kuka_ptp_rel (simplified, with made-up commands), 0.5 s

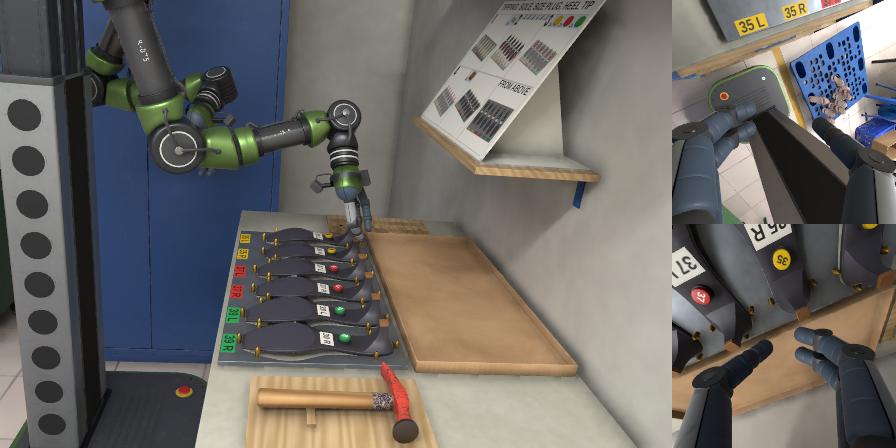R joints -16 11 94 -36 -106 -60, 569 -153 893, 35 6 -94, 27 95 16, 22, tips 0 -20 146, 12 19 147, -12 18 146. L joints -15 -35 138 65 -99 90, 197 28 961, -3 -42 -91, -43 -81 39, 58, tips 0 39 146, 12 -37 147, -12 -37 147. Torso joints 684. Base. Camera 369 -1323 1321, 12 94 -33, 99 -9 9

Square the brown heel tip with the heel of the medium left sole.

R: PTP_REL {A1 5.53, A2 0.20, A3 -2.15, A4 0.75, A5 4.03, A6 -8.19}
R: GRIP(21.6)
L: PTP_REL {A1 0.09, A2 -0.10, A3 0.05, A4 0.01, A5 -0.04, A6 -0.11}
L: GRIP(58.3)
